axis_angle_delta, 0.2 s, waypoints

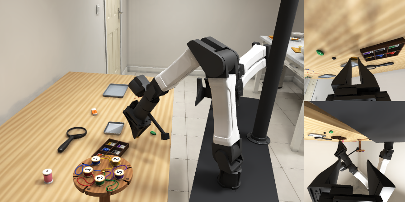R 183 -78 131, 43 86 -27, -88 47 10, 75. L 414 130 55, 51 -21 -84, 39 92 0, 19. Camera 121 993 609, 24 -88 -41, -96 -28 3

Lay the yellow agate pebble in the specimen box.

right position: 0.0 0.0 0.0
left position: 7.4 2.5 -0.4; rotation: -0.03 -0.07 1.00 13.2; gripper: 1.8
